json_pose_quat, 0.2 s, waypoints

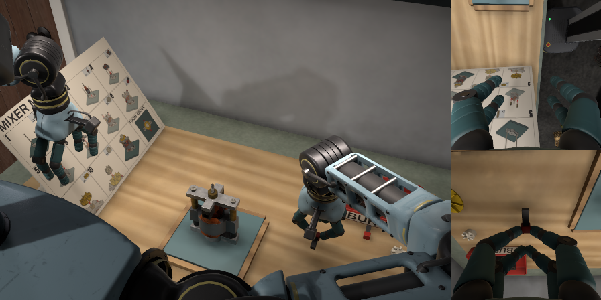R 491 -295 102, 25 -2 -97, 7 100 0, 9, tips 18 -12 130, 19 13 130, -19 5 130, -19 -6 130. L 392 193 214, 1 0 -100, -100 6 -1, 74, tips 18 45 131, 19 -45 131, -19 -45 131, -19 45 131. Base. Camera -116 -324 780, 72 27 -64, 34 -94 -1
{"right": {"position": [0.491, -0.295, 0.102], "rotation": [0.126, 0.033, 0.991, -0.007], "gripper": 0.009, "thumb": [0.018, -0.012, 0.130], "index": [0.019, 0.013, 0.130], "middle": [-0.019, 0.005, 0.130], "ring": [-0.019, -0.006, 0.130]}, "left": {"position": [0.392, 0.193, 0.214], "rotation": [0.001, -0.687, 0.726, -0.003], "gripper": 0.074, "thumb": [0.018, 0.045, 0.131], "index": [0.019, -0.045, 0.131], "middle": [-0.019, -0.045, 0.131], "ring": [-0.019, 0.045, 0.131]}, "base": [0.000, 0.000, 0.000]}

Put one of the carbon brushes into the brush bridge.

{"right": {"position": [0.527, -0.226, 0.126], "rotation": [0.115, 0.029, 0.993, -0.003], "gripper": 0.000, "thumb": [0.018, -0.002, 0.127], "index": [0.019, -0.003, 0.123], "middle": [-0.019, -0.009, 0.122], "ring": [-0.019, 0.008, 0.123]}, "left": {"position": [0.392, 0.193, 0.215], "rotation": [0.001, -0.687, 0.726, -0.004], "gripper": 0.075, "thumb": [0.018, 0.046, 0.131]}}
